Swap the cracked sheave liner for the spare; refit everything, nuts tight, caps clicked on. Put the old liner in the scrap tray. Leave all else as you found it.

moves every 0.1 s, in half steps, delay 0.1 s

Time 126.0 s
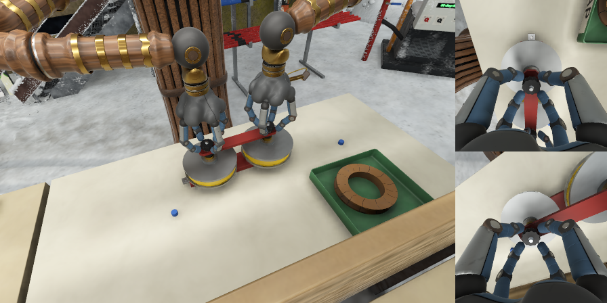C547 R476619373500600500570500429048t500467679i533500679m500534679r466500679e374535358 L525620392500600500595500468047t500534679i534500679m500467679r467500679e609522447

R499498502500408500500e508472495 L499498502500408500500e501522503
R499498502500408500500 L499500502500406500500
R499498502500406500500e510474495 L499498502501406498500
R497498501500406500500 L499498502501406498500
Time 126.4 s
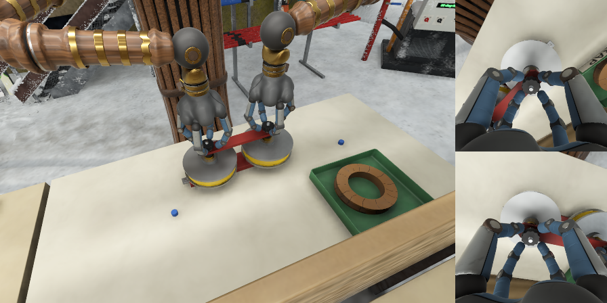C547 R476620373500600500599500483048t500467679i533500679m500534679r466500679e375529357 L525619392500600500596500529047t500534679i534500679m500467679r467500679e610527449

R499498502500408500500e508476497 L499500502498408499500e497528503
R499498502500408500500 L499500504498408499500
R499498502500406500500e510476495 L499498502500406500500e498530506
R499500504500406500500 L499500502500406500500
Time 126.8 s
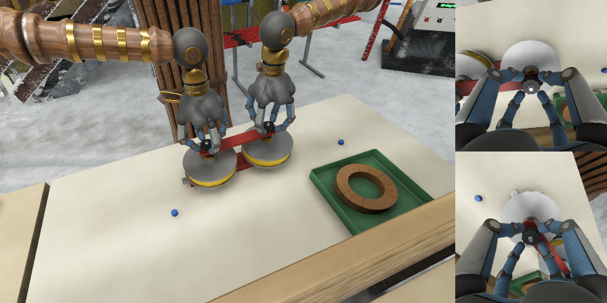C547 R476619373500600500581500559048t500467679i533500679m500534679r466500679e376523356 L525619392500600500545500589047t500534679i534500679m500467679r467500679e610534450

R499498502500406500500 L499500502500406500500e496532505
R499498502500406500500 L497498501500408500500
R499498502500408500500e508480497 L499498502498408499500
R499498502500408500500 L499500504498406499500
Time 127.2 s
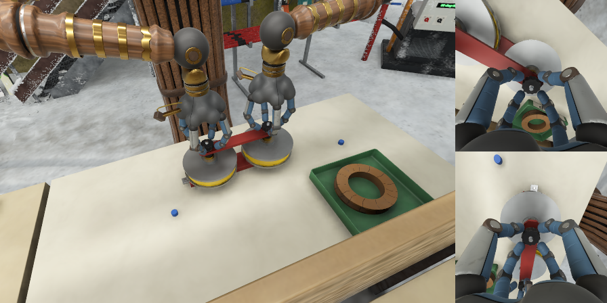C547 R476619373500600500530500595048t500467679i533500679m500534679r466500679e378519356 L525619392500600500485500599047t500534679i534500679m500467679r467500679e609540452

R499498502498406499500e510480497 L499498502500406500500e495534507
R499500502498406499500 L499500502500406500500
R499498502500408500500e509482499 L499500502500408500500e492536505
R499498504500408500500t500505500i495500500m500494500r505500500 L497498501500408500500t500494500i495500500m500505500r505500500
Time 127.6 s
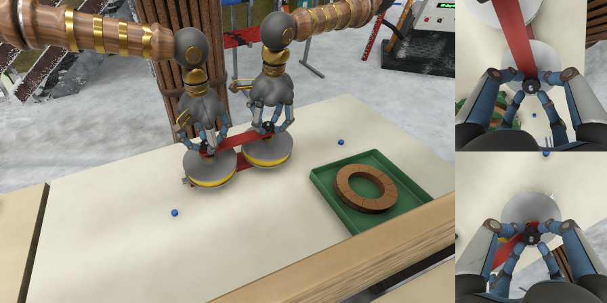C547 R476619373500600500461500592048t500467679i533500679m500534679r466500679e380514356 L525619392500600500423500564047t500534679i534500679m500467679r467500679e608549454

R499498502500406500500e507484498 L499498504500406500500e487538506
R497498501500410500500t500505500i495500500m500494500r505500500 L499500504498410499500t500494500m500505500r505500500
R499498502500420500500t500502499i498500499m500497498r502500499 L499500502499420497500t500498499i499500499m500501499r502500499e491534507
R499500502500450500500t500506497i492500496m500491496r508500496 L499500502501450498500t500495497i495500497m500506497r506500497
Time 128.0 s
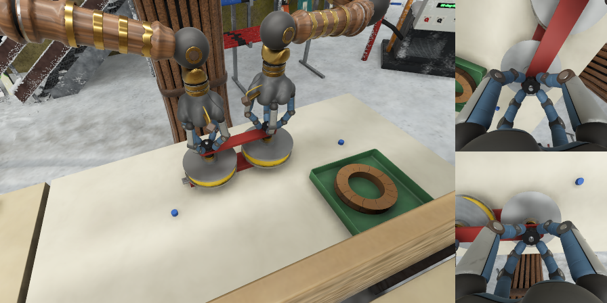C547 R476619373500600500411500545039t500471679i530500679m500529679r471500679e381510356 L525619392499600500400499500038t500528680i529500679m500471679r471500679e606557456

R499500502500506500500t500510495i485500493m500485493r514500493 L499498502500508500500t500491495i488500494m500513494r512500494
R499498502500556500500t500510495i484500492m500485493r514500493e498508499 L499498502500556500500t500489495i485500494m500516493r515500493e507472492
R499498502500582500500t500508496i488500494m500488494r510500495 L499496502500582500500t500489495i485500494m500516493r515499493
R499498502500592500500t500509496i486500494m500487494r512500495e494516500 L499496502500592500500t500488494i485500493m501516492r515499492e510458487
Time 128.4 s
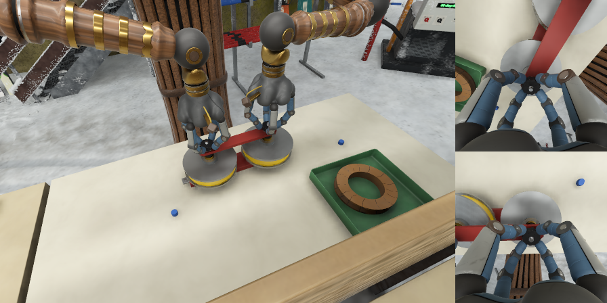C547 R476620373500600500414500550035t500473678i528500678m500527678r473500677e381510356 L525620392500600500400500506035t500527678i527500678m499473678r473501678e606557456

R499498502500594500500t500510496i485500493m500485493r513500494 L499496502500594500500
R499498504498594499500t500510495i484500492r514500493 L499496502500594500500i486501493e507460488
R499498504498594499500 L499496502500594500500
R499498504500594500500m501485493e496518500 L499496502500594500500e506462490
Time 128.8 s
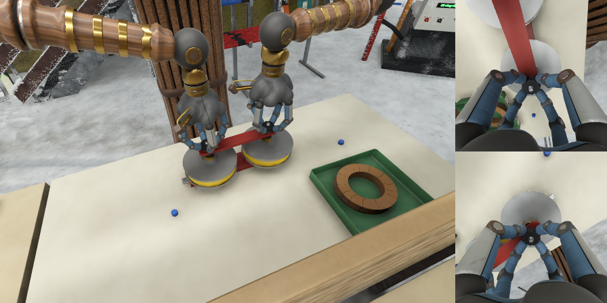C547 R476620373500600500468500595035t500473678i527500678m500527678r473500677e379514356 L525620392500600500429500570034t500527678i527499678m499473678r473501678e608548454

R499498502500594500500 L499496502500592500500
R499498502500594500500 L499496502500592500500e504466491
R499498504500594500500 L499496502502594501500
R499498504500594500500e497520501 L499496502502594501500t500489495i486502493m502516492r515498493e499466487
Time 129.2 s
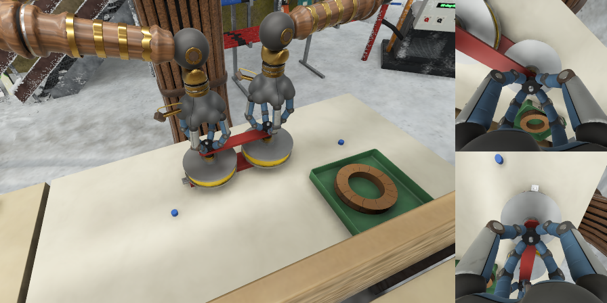C547 R476620373500600500538500593034t500473678i527499678m500527678r473499677e378518356 L525620392500600500491500600034t500527678i527499678m499473678r473501678e609541452

R499498504500592500500 L499496502500594500500
R499498504500592500500 L499496502500594500500e500468489
R499498504500594500500e493522502 L499496502500594500500
R499498504500594500500 L499496502500594500500
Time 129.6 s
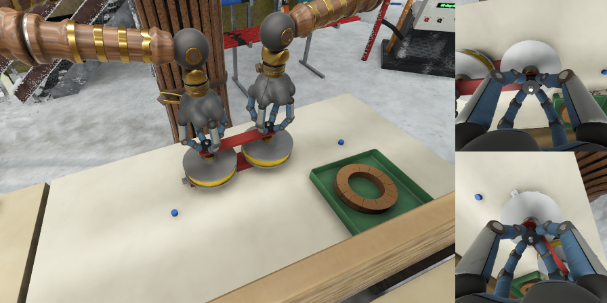C547 R476620373500600500585500553034t500473678i527499678m500527678r473499677e377523356 L525620392500600500552500586034t500527678i527500678m500473678r473500678e610533450

R499498504500594500500 L499496502500594500500
R499498504500594500500e497526503 L499496502500594500500e497472490
R499498504500594500500 L499496504500592500500
R499498504500594500500 L499496504500592500500e495472490
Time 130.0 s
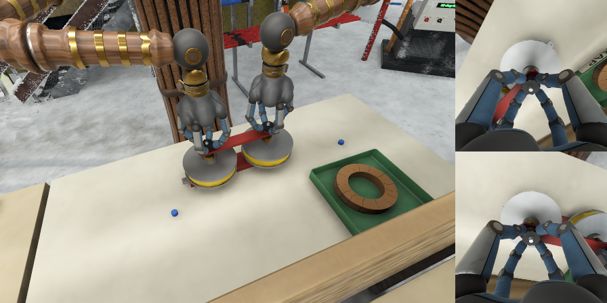C547 R476620373500600500597500476034t500473678i527500678m500527678r473500677e375529357 L525620392500600500598500522034t500527678i527500678m500473678r473500678e609527448

R499498504500594500500 L499496502500594500500
R499498504500592500500e496528505 L499496502500594500500
R500498504500592500500 L499496504500594500500
R500498504500594500500e498530506 L499496502500594500500e497478492
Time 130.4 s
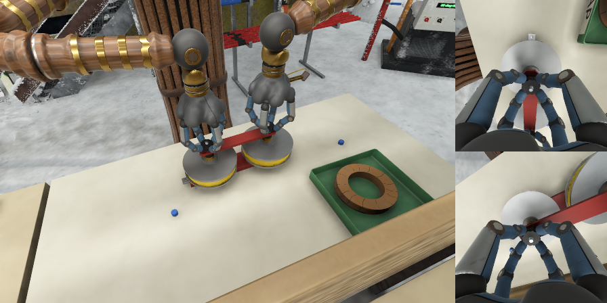C547 R476620373500600500558500418034t500473678i527500678m500527678r473500677e374535358 L525620392500600500588500453034t500527678i527500678m500473678r473500678e609522447

R500498504500594500500 L499496502500594500500
R499498504500594500500e497534507 L499496502500594500500e496480494
R500498504500594500500 L499496502500594500500
R500498504500594500500e496536509 L499496502500594500500e495480496
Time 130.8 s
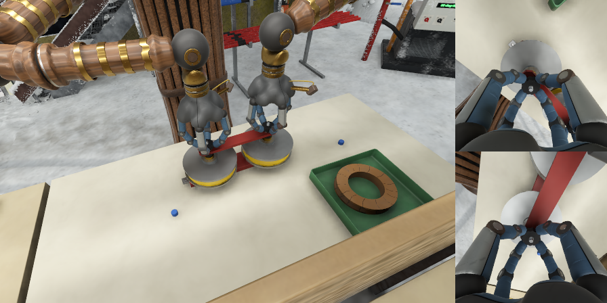C547 R476620373500600500490500401034t500473678i527500678m500527678r474500677e373542360 L525620392500600500536500407034t500527678i527500678m500473678r473500678e608517445

R500498504500594500500i485499493m501485493r515499493 L501496503500592500500
R500498504498592499500i486499494m501486494r513499494e500536511 L499496502500592500500t500490495i487501494m502514493r513498494e496482494
R501498503498586499500t500504498i494500497m501494497r506500497 L499496502500586500500t500495498i494501497m501507497r506499497
R501498503500576500500t500499500i500501500m499500500r499500500 L499496502500576500500t500501500i501500500m500499500r499500500
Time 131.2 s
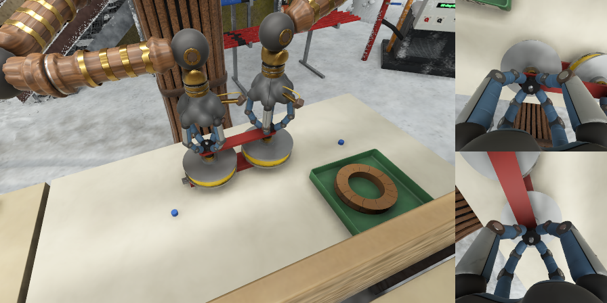C547 R476620373500600500434500425034t500473678i528499678m500527678r474500677e373550362 L525620392500600500475500403034t500527678i527500678m500473678r473500678e607513444

R499498502500550500500i501500500m500501500e502520505 L501496503500550500500e497490497
R499498502t500498500i501500500m500501500r498500500 L501498503500520500500t500502500i501500500m500499500r499500500
Rt500498500i502500500m500502500r498500500 Lt500502500i502500500m500498500r498500500
R501498503500500500500t500498500i502501500m499503500r497500500 Lt500503500i504500500m500496500r497500500
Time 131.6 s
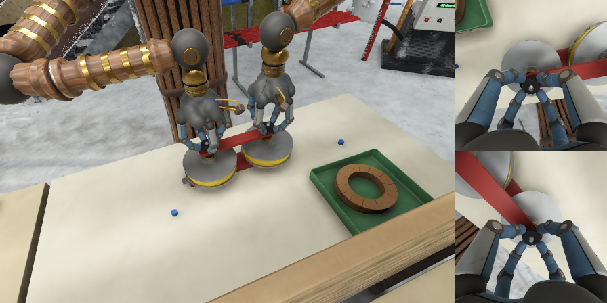C547 R476620373500600500411500455039t500471678i530499679m501529679r471500678e373555364 L525620392500600500440500420039t500529679i529500678m500471678r471501678e606511444

Rr498500500 Li503500500m500497500
Lt500503500
R497498501500478500500t500499500i501500500m500502500r499500500 L499498502500480500500m500499500r498500500
R497498501500450500500t500498500i502500500r498500501 L499498502500450500500i501500501
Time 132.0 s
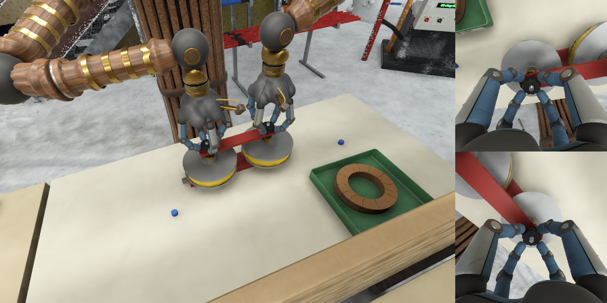C547 R476620373500600500411500454043t500469678i531500679m500531679r469500678e373555364 L525620392500600500442500419045t500532679i532500678m500468678r468501678e606511444

R499498502500428500500m500502500e502468490 L499498502500426500500t500501500e502514505
R501500503500414500500r498500501 L499498502500414500500i501500501m500499501
R499498502500408500500e501460487 L499498502500408500500i501500500e502518505
R499498504500406500500 L499500504500406500500
